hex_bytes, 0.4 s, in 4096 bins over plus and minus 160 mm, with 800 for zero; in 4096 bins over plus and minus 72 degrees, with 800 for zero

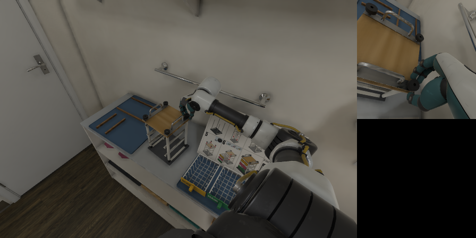R 42 532 598, 1 100 0, -57 1 82, 26, tips 15 26 124, 24 68 125, 6 67 125, -9 41 58, -21 40 52. Base. Head -43 43. Camera 786, 0 68 73, 100 0 0

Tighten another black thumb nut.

7FD80A80A805802481D0E7FD83E8007F17D28008007D08007F47FF8537FE80184D800800800800800
